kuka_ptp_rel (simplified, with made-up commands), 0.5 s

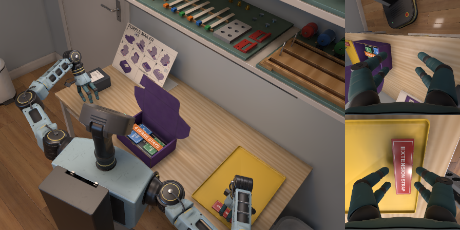R joints 100 118 -108 130 -100 86 30, 270 -452 820, 0 0 -100, -96 30 0, 53, tips 19 -35 131, 19 35 131, -19 35 131, -19 -35 131. L joints 80 68 -68 75 -66 107 83, 458 378 947, -17 -48 -86, 29 81 -51, 61, tips 19 39 131, 19 -38 131, -19 -38 131, -19 38 131. Torso joints 607. Base. Camera -404 -378 2031, 65 23 -73, 41 -91 8

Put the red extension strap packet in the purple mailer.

R: PTP_REL {A1 -0.71, A2 -0.90, A3 -1.72, A4 -0.84, A5 -0.93, A6 -1.88, A7 0.35}
R: GRIP(53.9)
L: PTP_REL {A1 0.03, A2 -0.10, A3 -0.01, A4 -0.09, A5 -0.04, A6 0.03, A7 0.03}
L: GRIP(60.9)
